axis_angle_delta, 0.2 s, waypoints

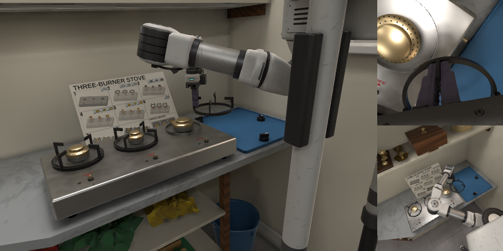R 728 20 988, 0 0 -100, 75 -67 0, 5. Base. Camera -146 518 1269, 83 -44 -35, -48 -87 -6

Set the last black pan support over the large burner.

position: 1.0 5.5 1.7; rotation: -0.69 0.73 -0.06 0.4; gripper: 0.0
base: 0.0 0.0 0.0
